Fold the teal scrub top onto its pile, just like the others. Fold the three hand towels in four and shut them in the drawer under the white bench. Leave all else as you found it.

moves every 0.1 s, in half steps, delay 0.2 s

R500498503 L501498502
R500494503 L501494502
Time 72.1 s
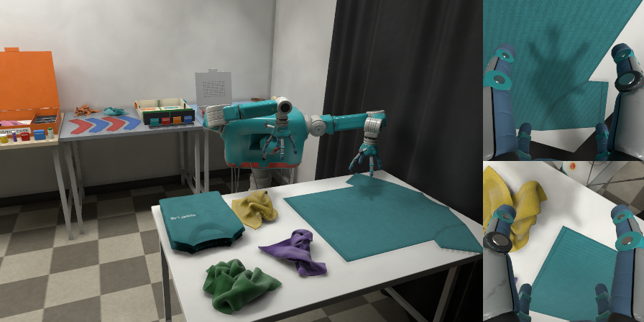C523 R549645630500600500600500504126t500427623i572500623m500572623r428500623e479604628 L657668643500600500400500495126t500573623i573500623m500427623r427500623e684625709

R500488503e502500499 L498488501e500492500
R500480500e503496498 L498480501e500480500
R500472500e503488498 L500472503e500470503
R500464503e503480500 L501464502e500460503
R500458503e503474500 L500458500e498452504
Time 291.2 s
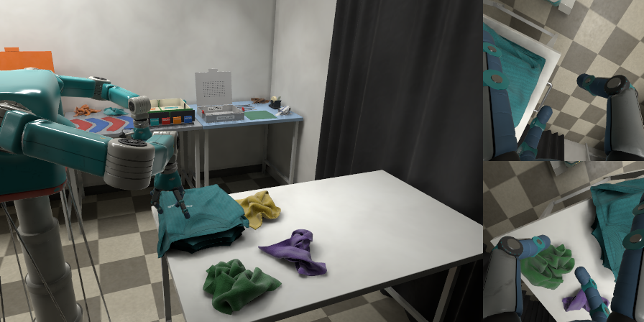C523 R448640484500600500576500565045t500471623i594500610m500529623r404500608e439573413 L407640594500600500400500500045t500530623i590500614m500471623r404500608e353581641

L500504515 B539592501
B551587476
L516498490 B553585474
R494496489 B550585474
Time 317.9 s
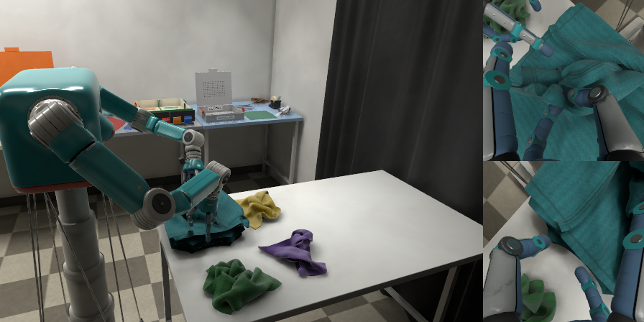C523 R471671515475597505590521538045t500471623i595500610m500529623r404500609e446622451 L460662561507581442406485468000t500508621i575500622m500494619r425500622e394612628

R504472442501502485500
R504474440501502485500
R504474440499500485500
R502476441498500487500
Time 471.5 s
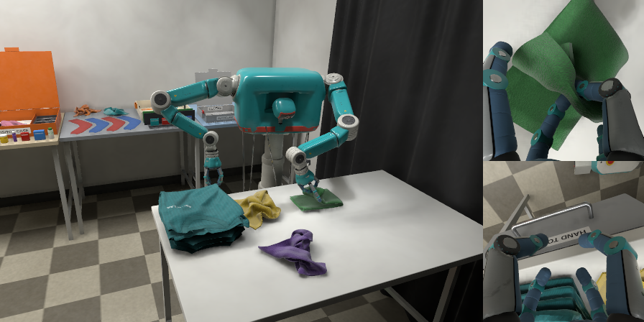C523 R473690638507598480575482436050t500468623i532500623m500532623r469500623e410600663 L587689613545588517583452530002t500521622i575500622m500505617r424500622e622616637

L484520496504500489500
L486518497504500491500m500521481
L492510499t500484492i506500498m500512489r495500497
L498502499499502497500t500491498i511500494m500493501r488500493
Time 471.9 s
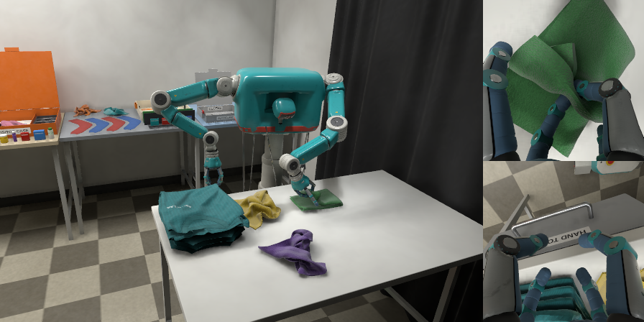C523 R473690638507598480575482436050t500468623i532500623m500532623r469500623e410600663 L584693612551583521578445528002t500521622i575500622m500506617r424500622e611619639

L500498500t500496501i515500491m500478505r481500487
L499498502500500500500t500497501i514500490m500477505r484500489
Lm500479504r489500492
Li507500495m500489503r496500497
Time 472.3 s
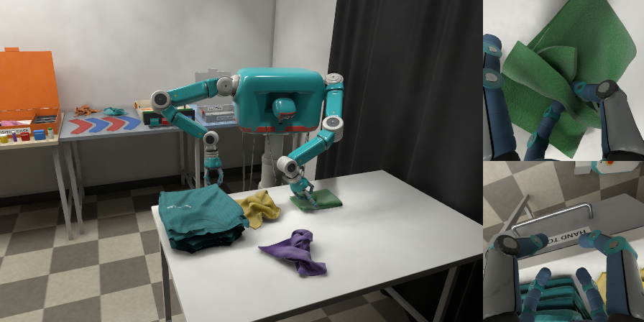C523 R473690638507598480575482436050t500468623i532500623m500532623r469500623e410600663 L584694612552583520578444528014t500517623i589500614m500490621r409500612e609619639

Li504500497m500497501r498500499
L500496500t500503500m500499500
hold
L498496499t500504500i501500499m500498500
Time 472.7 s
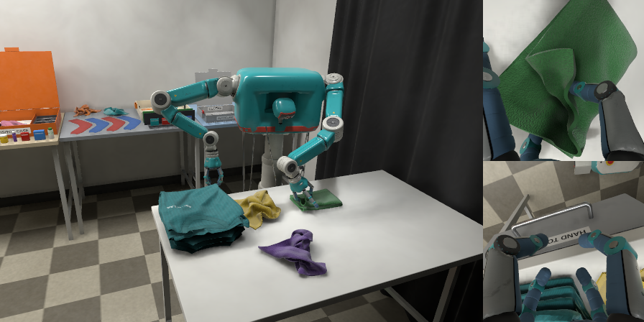C523 R473690638507598480575482436050t500468623i532500623m500532623r469500623e410600663 L584694612552583520578444528024t500518623i596500609m500480623r404500608e609619639

Lr499500499
L497498501
L497498501t500501500
L496498500
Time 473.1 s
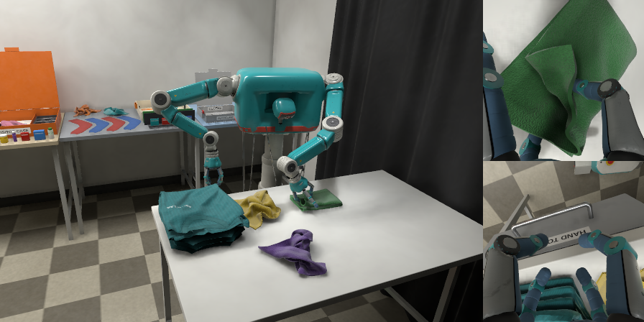C523 R473690638507598480575482436050t500468623i532500623m500532623r469500623e410600663 L583694612552583520578444528030t500522623i595500610m500478623r405500610e609619639

L494498498499500502500
L493498497499500504500
L489498496498500506500
L484498496497500507500
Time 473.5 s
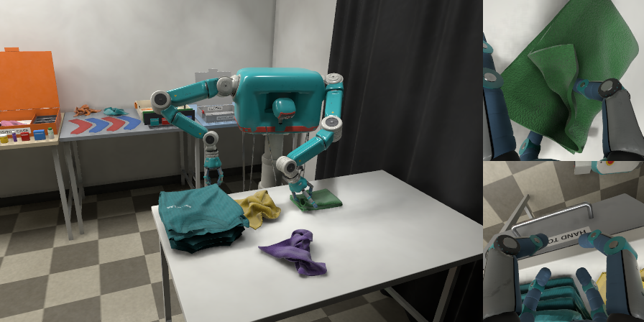C523 R473690638507598480575482436050t500468623i532500623m500532623r469500623e410600663 L582694612551584520579445528030t500522623i595500610m500478623r405500610e608619639

L481498495496500509500
L477496493495500509500
L476496491495500509500
L476496491496500509500
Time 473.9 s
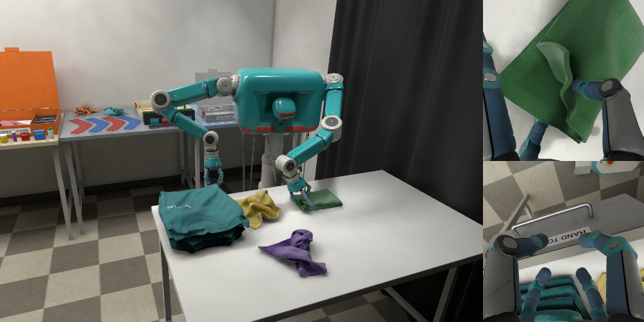C523 R473690638507598480575482436050t500468623i532500623m500532623r469500623e410600663 L578694610546587518582451530030t500522623i595500610m500478623r405500610e607618639

L475498493496500509500
L475496493497500507500
L477496493496500509500
L478494492496500509500
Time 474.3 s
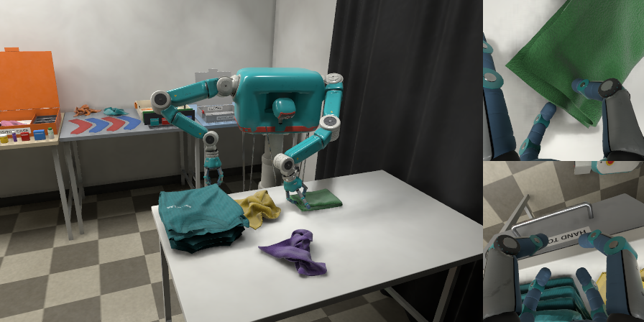C523 R473690638507598480575482436050t500468623i532500623m500532623r469500623e410600663 L572694608540590515585457531030t500522623i595500610m500478623r405500610e605618640

L478494492496500511500
L475492493496500511500
L479490494495500513500
L481486495495500513500
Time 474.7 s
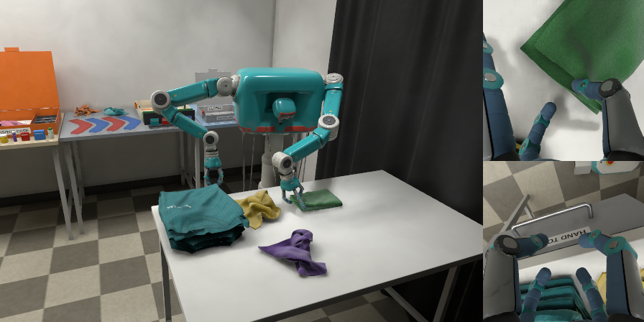C523 R473690638507598480575482436050t500468623i532500623m500532623r469500623e410600663 L567693606533593513588464532030t500522623i595500610m500478623r405500610e604617639

L487482495495500513500e521488489
L491476496496500511500
L494472498496500509500
L496472500497500507500
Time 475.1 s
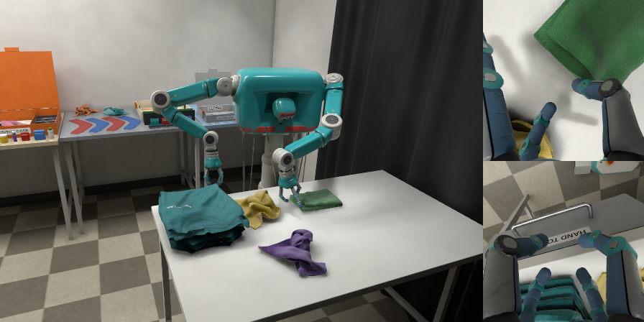C523 R473690638507598480575482436050t500468623i532500623m500532623r469500623e410600663 L564690605525596509591474533030t500522623i595500610m500478623r405500610e608615637

L497470501497500507500
L499472502497500507500
L500474500498500506500
L500478500499500504500
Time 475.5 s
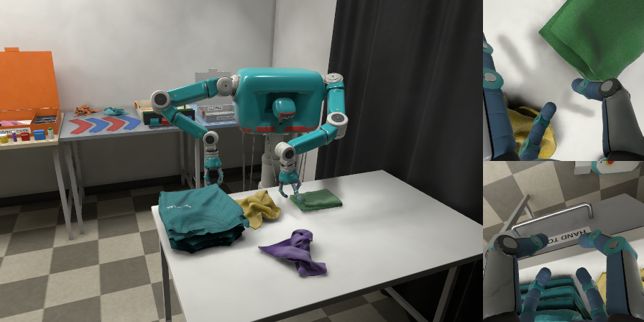C523 R473690638507598480575482436050t500468623i532500623m500532623r469500623e410600663 L563684604519598507592480533030t500522623i595500610m500478623r405500610e613613636

L500482500
L499486502499500502500
hold
hold
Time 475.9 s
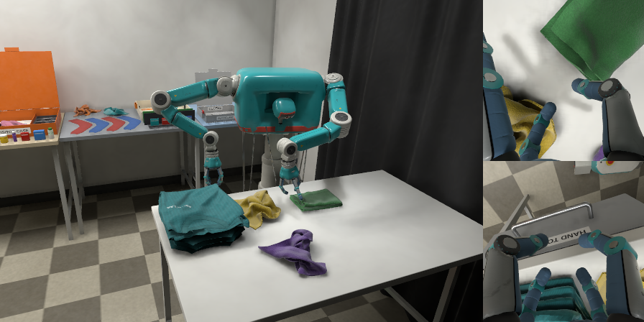C523 R473690638507598480575482436050t500468623i532500623m500532623r469500623e410600663 L563681604517598506592482534030t500522623i595500610m500478623r405500610e616612635

hold
R497502503498498499500 L507492505499496502500t500508500m500491500
R494508504496496499500 L515486510497490501500t500510500m500490500
R491516507494496500500 L527478514496484500500
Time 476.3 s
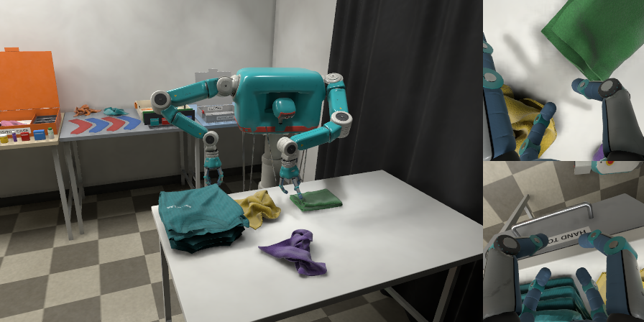C523 R472691639508598479575481437050t500468623i532500623m500532623r469500623e409600663 L564680605516599506592483536037t500526623i595500610m500475623r405500610e617612635

R488522510492494499500 L532472518493480502500
R487526512490494498500 L539466521490474503500
R485530511488492498500 L544464525490472503500
R486530510488492498500 L548462525490470503500
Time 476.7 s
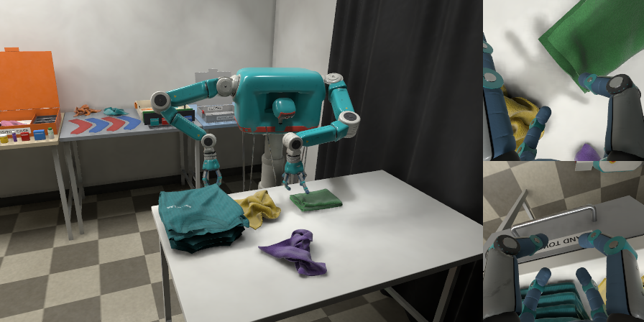C523 R470696640510596474578476442050t500468623i532500623m500532623r469500623e409601667 L571674608514599502585487551050t500532623i595500610m500468623r405500610e628611635

R486530510487492500500 L548464525490470503500
R486528508487492500500 L549466523490470503500
R486528508488492498500 L549468523490470503500
R489526507488492498500 L549470523491470501500e556490515
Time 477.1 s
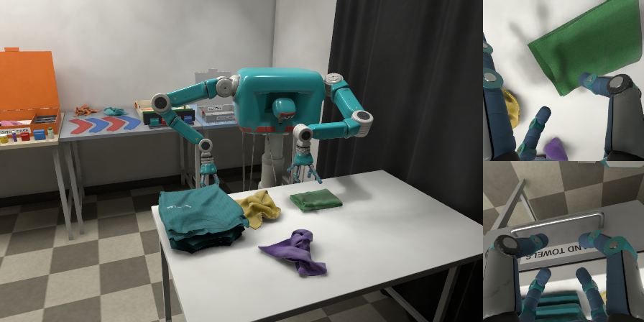C523 R467703642512593466581471449050t500468623i532500623m500532623r469500623e408605672 L582667613511599497572494569050t500532623i595500610m500468623r405500610e642610637

R492526505487490500500 L549474523491470501500
R492524504487492500500 L550476521490470503500
R493522502488492498500 L552478522490470503500t500504500m500496500
R496522500490494498500 L552480522490470505500t500505500m500495500
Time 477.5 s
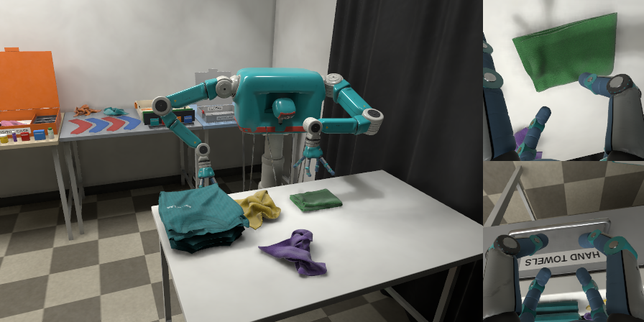C523 R465709642515590459583466457050t500468623i532500623m500532623r469500623e408609677 L591662617511599493557499582050t500532623i595500610m500468623r405500610e654609641

R496522500490496498500 L552482520489470507500
R497520501490496498500 L551484519489470507500
R496518500492498499500 L551484519489472507500
R496520499492498499500 L553484518488472508500
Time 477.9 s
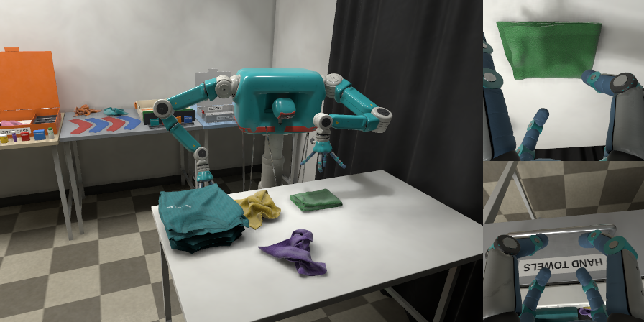C523 R464714642519586453585462463050t500468623i532500623m500532623r469500623e409613681 L603658622509599486534510594060t500537623i595500610m500464623r405500610e666609649

R499520497492498499500 L556486517488472508500
R501518498492498499500 L556486517488472508500
R499516497492498499500 L554486516489472507500
R499516497492496499500 L555488514489470507500
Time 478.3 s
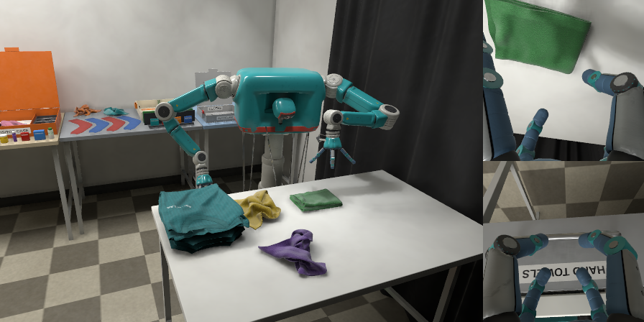C523 R464718641520583449585459466050t500468623i532500623m500532623r469500623e411617685 L614656625506598480516519597060t500537623i595500610m500463623r405500610e678607660

R498516493492496499500 L555490512488470508500
R500516494492498499500 L557490513488472508500
R502514494492498499500 L555490512489472507500
R502512494494498500500 L550494510489474507500
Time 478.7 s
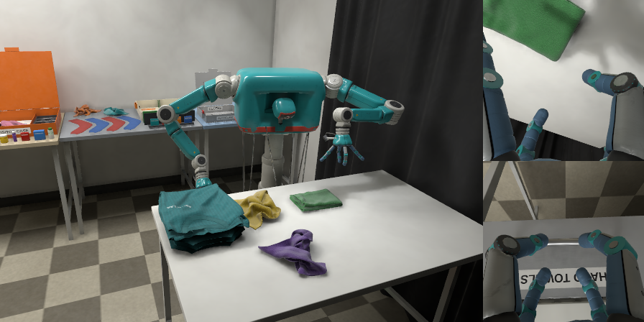C523 R464722640522580444585457471050t500468623i532500623m500532623r469500623e413622689 L626654628506596473493528596060t500537623i595500610m500463623r405500610e688604673

R502508494494498500500 L544496508491478507500e526474550
R502506494 L534496506494484504500
R501504496496500499500 L524498505495488502500
L512498502
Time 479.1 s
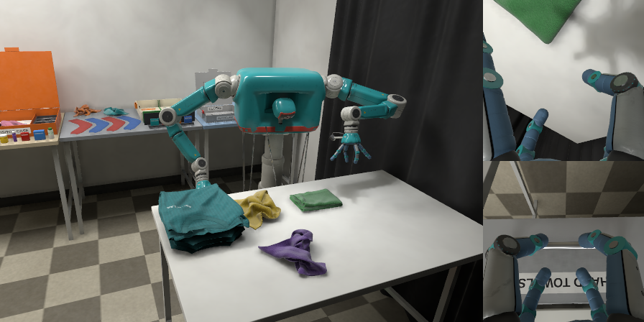C523 R464724639523578441585455474050t500468623i532500623m500532623r469500623e415625692 L635653629506594468476533591060t500537623i595500610m500463623r405500610e694599683

hold
hold
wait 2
R503508493e505508487
R506518485
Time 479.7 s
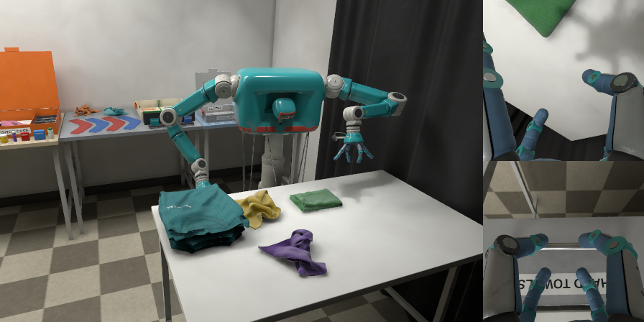C523 R464725638523577440585454475050t500468623i532500623m500532623r469500623e415626693 L637653630507594466474534590060t500537623i595500610m500463623r405500610e695598685

R507522481
R509522482
R509522482
R508518484500498500500
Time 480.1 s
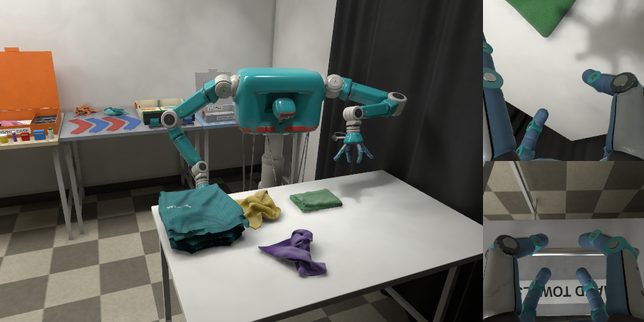C523 R466729635523577440585454474050t500468623i532500623m500532623r469500623e418630690 L637653630507594466474534590060t500537623i595500610m500463623r405500610e695598685

R504510491
hold
R500498500
Rt500503500i497500500m500497500r503500500
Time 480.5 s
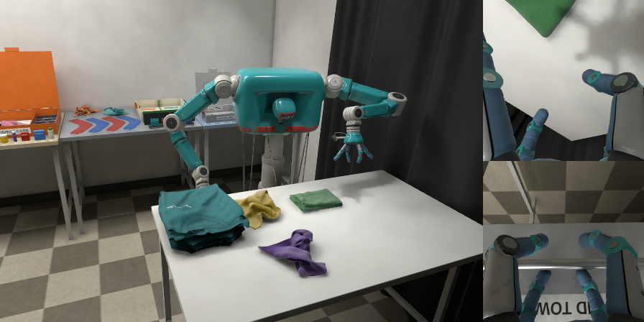C523 R467732632524577440585454475050t500468623i532500623m500532623r469500623e420632688 L637653630507594466474534590060t500537623i595500610m500463623r405500610e695598685

Rt500505499i491500498m500492498r508500498
Rt500502500i497500500m500498500r502500500
Rt500506498i490500497m500491497r509500497
Rt500512496i483500493m500483494r517500494
Rt500499501i500500501m500500501r500500501
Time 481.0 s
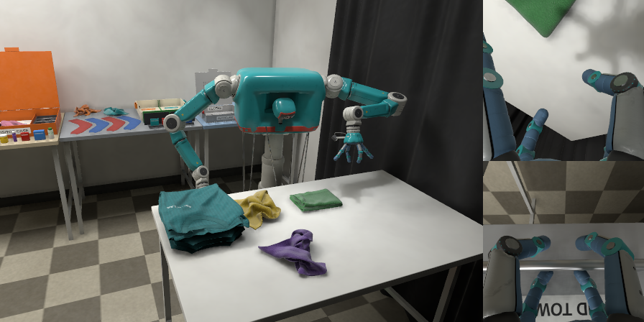C523 R467732632524577440585454475041t500472622i526500622m500527622r473500622e420632688 L637653630507594466474534590060t500537623i595500610m500463623r405500610e695598685

Rt500505499i492500498m500492498r508500498
Rt500509496i487500494m500486493r515500493
Rt500501501i503500502m500502502r496500502
Rt500496502i505500503m500503502r498500502
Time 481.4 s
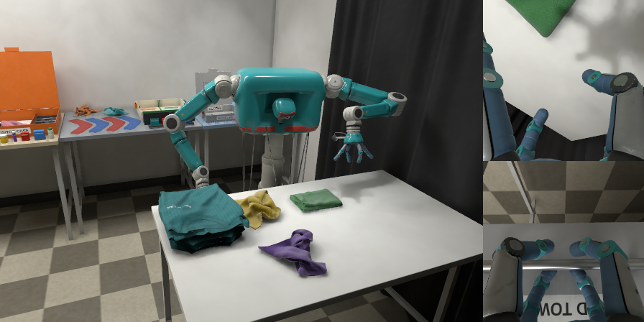C523 R467732632524577440585454475029t500477621i518500620m500520621r480500621e420632688 L637653630507594466474534590060t500537623i595500610m500463623r405500610e695598685

Rt500498502i500500501m500497500r503500500
Rt500507496i487500493m500486493r515500493
Rt500517491i476500485m500475485r525500485
Rt500516490i477500484m500474482r526500482
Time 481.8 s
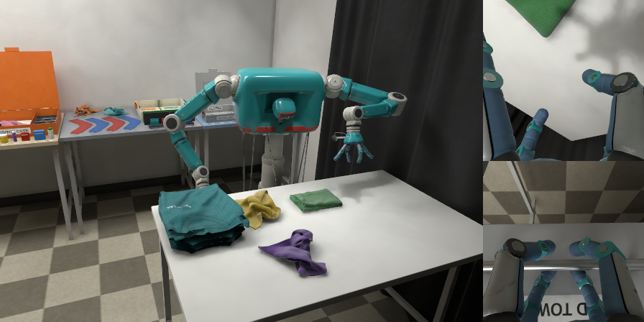C523 R467732632524577440585454475027t500479621i517500621m500519622r481500622e420632688 L637653630507594466474534590060t500537623i595500610m500463623r405500610e695598685

Rt500510495i481500487m500478485r522500485
Rt500503499i486500491m500485491r515500491
Rt500505499i487500493m500488494r511500494
Rt500509496i483500489m500484490r515500490
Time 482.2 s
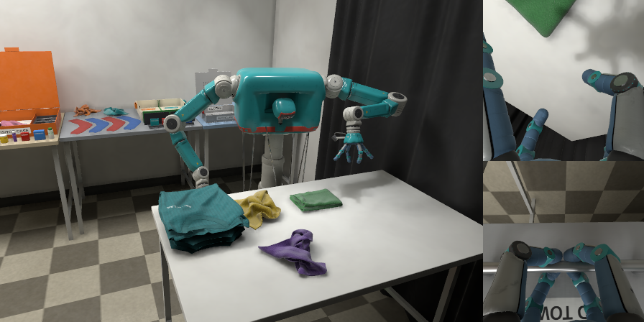C523 R467733632524577441585454475004t500490616i507500616m500507616r493500616e420633688 L637653629507594467474534590060t500537623i595500610m500463623r405500610e695598685

Rt500510495i482500487m500483489r517500489
Rt500511494i480500486m500481487r519500487
Rt500511494
Rt500511494i479500485m500480486r519500486
Rt500512493i479500484m500479485r520500485
hold
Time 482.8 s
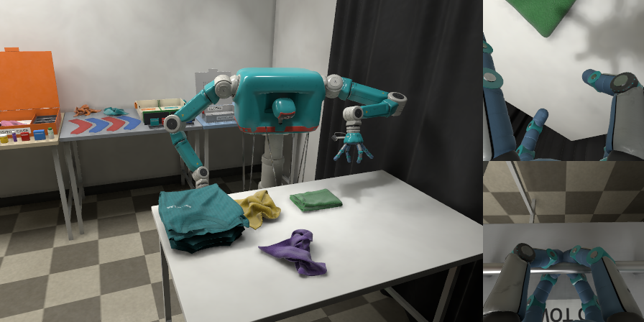C523 R467733632524577441585454475000t500492618i505500619m500506618r495500618e420633688 L637653629507594467474534590060t500537623i595500610m500463623r405500610e695598685

Rt500513492i479500483m500479485r521500485
Ri478500483m500479484
hold
Rt500513491i478500482m500478483r522500484
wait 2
R500490504
R497490507
R496490511
R494490515
R493490519
R492490522
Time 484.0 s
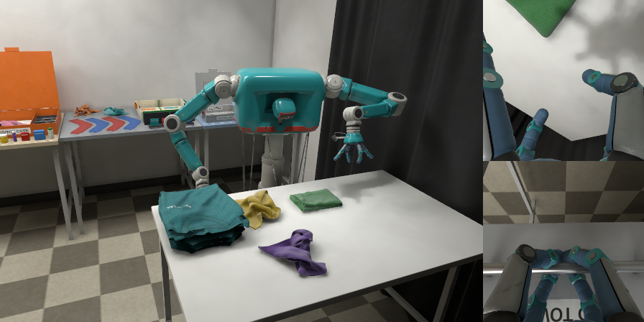C523 R466733633524577441585454475000t500492618i505500619m500506618r495500618e420633690 L637653629507594467474534590060t500537623i595500610m500463623r405500610e695598685

R489490528
R488490532
R486490537
R485490541
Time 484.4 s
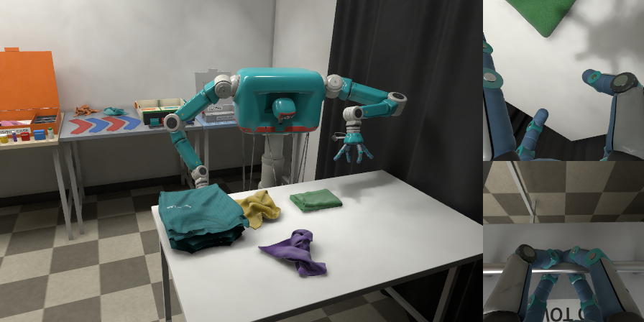C523 R465733637524577441585454475000t500492618i505500619m500506618r495500618e420632694 L637653629507594467474534590060t500537623i595500610m500463623r405500610e695598685

R482490547e493484531
R482490549
R481490551t500514491i477500481m500477482r522500483
R481490551
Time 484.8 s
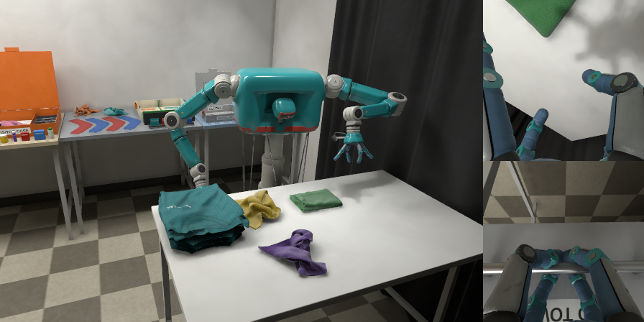C523 R461733645524577440585454475000t500492618i505500619m500506618r495500618e419630700 L637653629507594466474534590060t500537623i595500610m500463623r405500610e695598685

R480490552
R480490552
R480490552
R481490551
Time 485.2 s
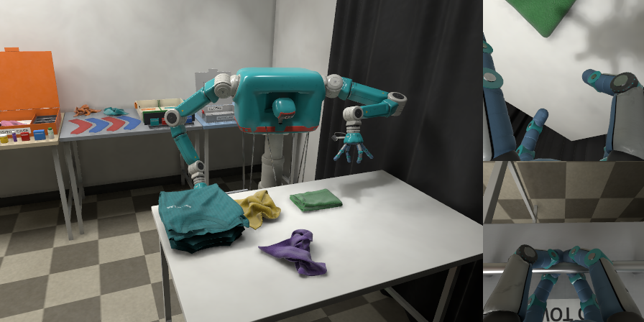C523 R458733653524577440585454475000t500492619i505500619m500506619r495500618e419628707 L637653629507594467474534590060t500537623i595500610m500463623r405500610e695598685

R480490552
R480490552
R480490552
R481490551
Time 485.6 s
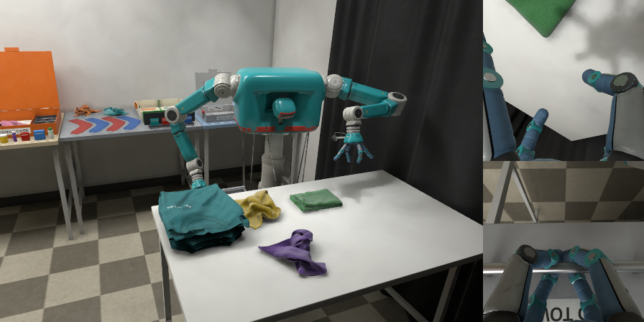C523 R455733663524577440585454476000t500492619i505500619m500506619r495500618e418625711 L637653629507594467474534590060t500537623i595500610m500463623r405500610e695598685

R482490549
R482490547
R485490541
R489490536
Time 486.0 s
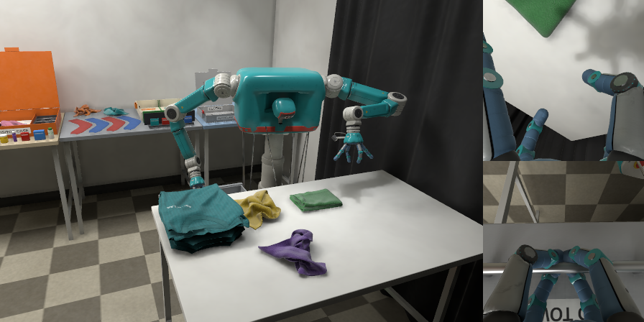C523 R451733672524576440585454476000t500492619i505500619m500506619r495500618e417623713 L637653629507594466474534590060t500537623i595500610m500463623r405500610e695598685

R491490531
R491490529
R494490521502502501500 L501498503
hold
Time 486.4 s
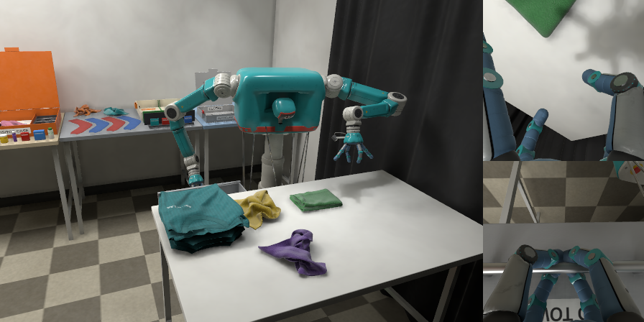C523 R449733677524576440585454476000t500492619i505500619m500506619r495500618e417623714 L637653629507594467474534590060t500537623i595500610m500463623r405500610e695598685

hold
hold
E492500
E470501
E438502
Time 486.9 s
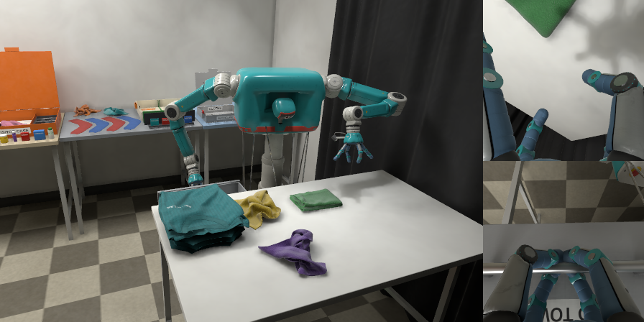C523 R449733678524577441585454475000t500492619i505500619m500505619r495500618e417622714 L637653629507594466474534590060t500537623i595500610m500463623r405500610e695598685

E404504
E377505
E362505
E362505
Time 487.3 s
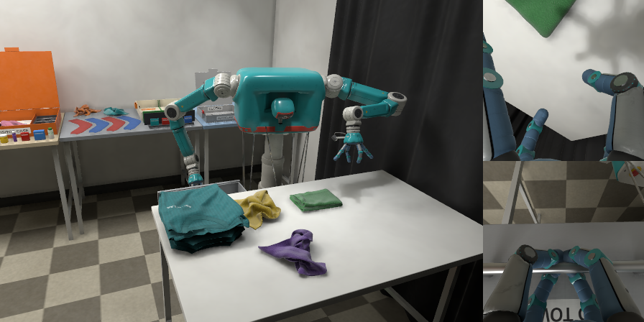C523 R449733678524577441585454475000t500492619i505500619m500505619r495500618e417622714 L637653630507594466474534590060t500537623i595500610m500463623r405500610e695598685

Ri478500481m500478482r521500483 E377504
Rt500514490i478500480r522500482 E404503
R499490507m500479482 E440502
Rr521500482
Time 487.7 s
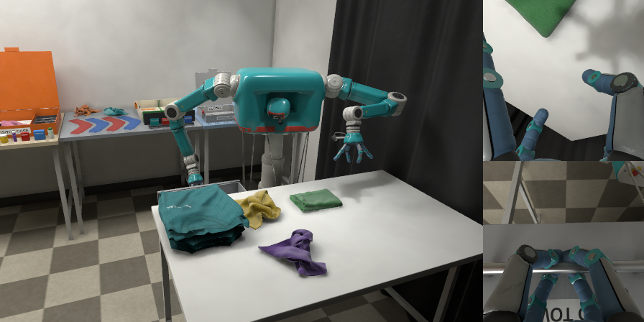C523 R449733678524577441585454475000t500492619i505500619m500506619r495500618e417622714 L637653630507594466474534590060t500537623i595500610m500463623r405500610e695598685

Rt500513490i479500481m500480482
hold
Ri480500481m500481482r520500483
Rr519500483
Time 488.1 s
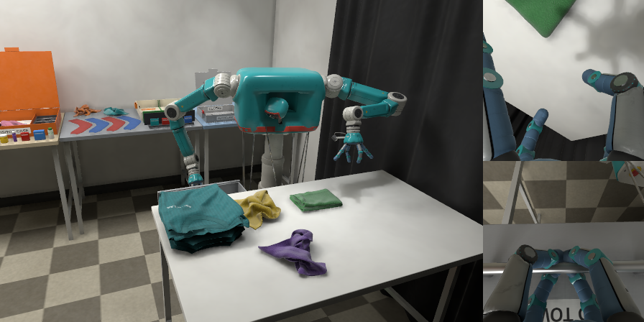C523 R449733678524577441585454475000t500492619i505500619m500506618r495500618e417622714 L637653629507594466474534590060t500537623i595500610m500463623r405500610e695598685

Rt500512490i481500481m500482482
Ri480500481m500481482r520500483
R497492512498500501500t500513491m500480484r520500484
R494494519i479500482
R490494527m500479483r521500484
R489494533i478500482
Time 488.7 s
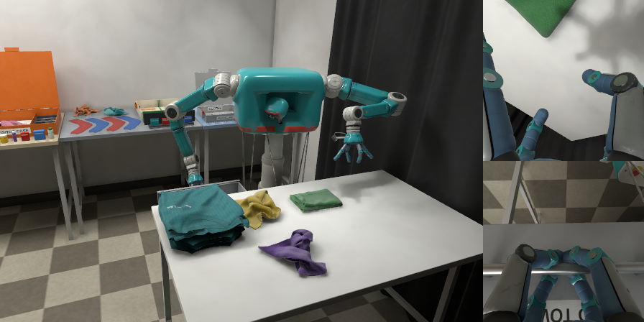C523 R448733679523576440585454475000t500493618i505500618m500506617r495500617e417623714 L637653629507594466474534590060t500537623i595500610m500463623r405500610e695598685

R487494537t500489505i505500505m500506506r494500506
R487494540
R485494541t500491504i503500504m500504505r496500505
R485496541t500496502i499500502m500503501r497500501
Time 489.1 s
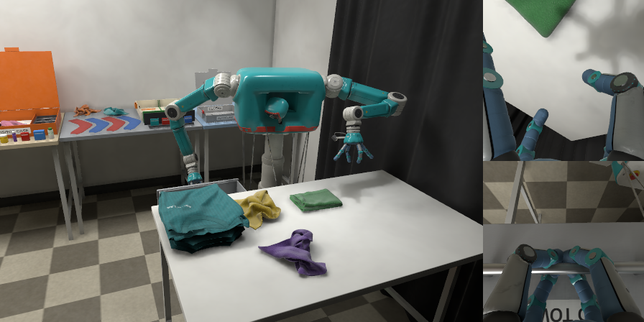C523 R446733684523576440585454475011t500486621i507500621m500510622r490500622e417622716 L637653630507594466474534590060t500537623i595500610m500463623r405500610e695598685

R485498541i497500501
R486498538i495500500m500499499r501500499
R488498534t500506497i492500495m500488494r512500494
R488498531t500515492i480500485m500475485r526500485
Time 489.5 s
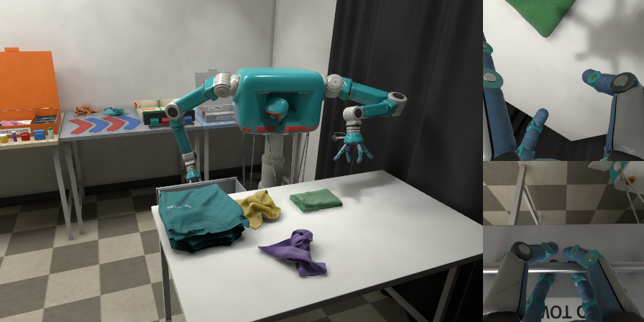C523 R444733691523576440585454475020t500482623i506500624m500516624r484500625e418621717 L637653630507594466474534590060t500537623i595500610m500463623r405500610e695598685

R490498530t500522486i473500475m500465474r535500474
R489496528i473500475m500468474r532500474
R490494527t500513491i475500478m500473478r527500478
R490494527i474500477m500473478r527500477
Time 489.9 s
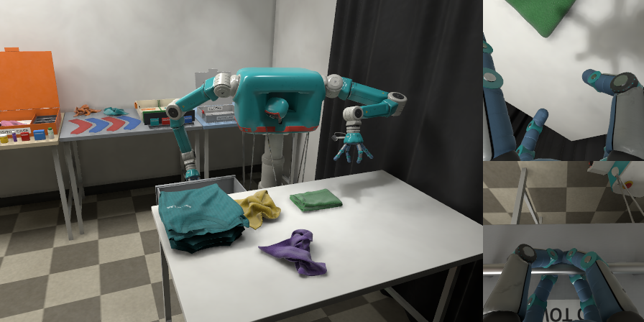C523 R442733695523576440585454475001t500492618i502500620m500506620r493500621e418622718 L637653630507594466474534590060t500537623i595500610m500463623r405500610e695598685

R490494527t500490505i503500503m500502503r498500503
R490494527i501500503m500500503r501500503
R490494527i502500503m500502502r500500502
R492496526t500506498i489500493m500487492r513500492
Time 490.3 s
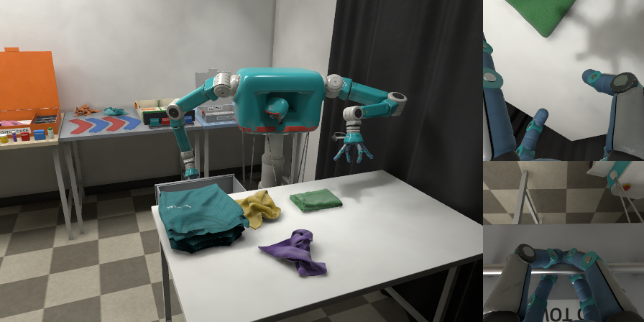C523 R441733699524576440585454475010t500486621i504500622m500510624r490500624e419622719 L637653630507594466474534590060t500537623i595500610m500463623r405500610e695598685

R493498520t500517491i477500481m500474480r526500480
Rt500522485i471500471m500467471r532500471
Rt500516489i473500474m500470474r529500474
Rt500515490i472500475m500470475r529500475
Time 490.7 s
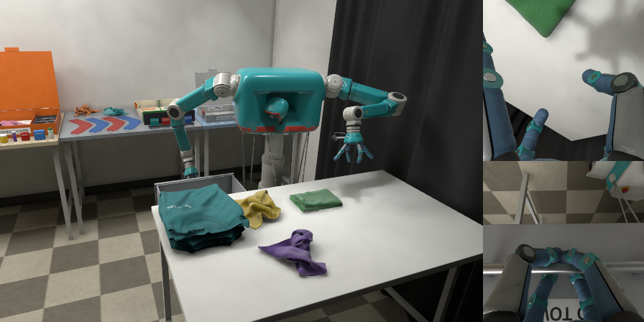C523 R440733701523576440585454475002t500492619i502500621m500507621r493500622e419622720 L637653630507594466474534590060t500537623i595500610m500463623r405500610e695598685

Rm500471476r529500476
R500498500t500491505i501500503m500504502r502500502
Ri504500502
Rt500498501i495500497m500494497r505500497
Rt500511494i481500486m500479487r519500486
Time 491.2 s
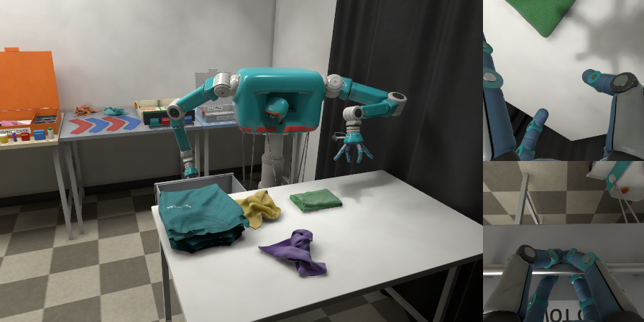C523 R440733701523577440585454475011t500486623i504500623m500511623r493500624e419622719 L637653630507594466474534590060t500537623i595500610m500463623r405500610e695598685

Rt500521486i471500474m500469475r529500474
Ri471500473m500469474r529500473
Rt500516489i470500474m500470475r529500475
R500496503i471500474r529500475
